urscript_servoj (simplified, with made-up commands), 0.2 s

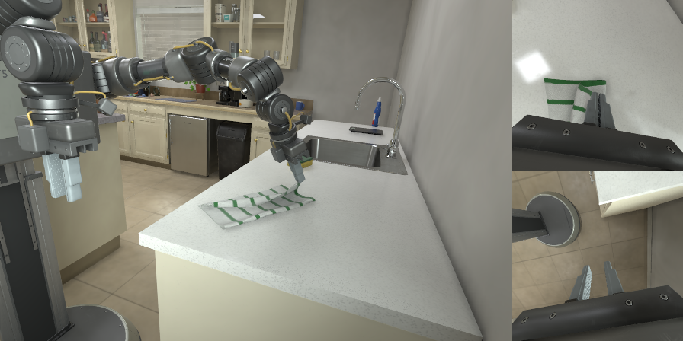R joints 131 22 -122 120 -59 25 -87, 449 -170 135, 0 0 -100, 100 3 0, 25. L joints 105 6 -126 48 -72 7 -3, 745 274 76, 32 32 -89, 71 -70 0, 1. Torso joints 709. Camera 891 -467 336, -33 89 -32, 93 37 6
right: servoj([2.2837, 0.3822, -2.1226, 2.1002, -1.0278, 0.4427, -1.5139])
right: rq_move(198)
left: servoj([1.8276, 0.1110, -2.1989, 0.8313, -1.2617, 0.1172, -0.0442])
left: rq_move(252)
set_torso([0.709])

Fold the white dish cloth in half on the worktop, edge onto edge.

right: servoj([2.2837, 0.3812, -2.1226, 2.0992, -1.0282, 0.4431, -1.5138])
left: servoj([1.8862, 0.1992, -2.1505, 0.9072, -1.3198, 0.1984, -0.0819])
left: rq_move(255)
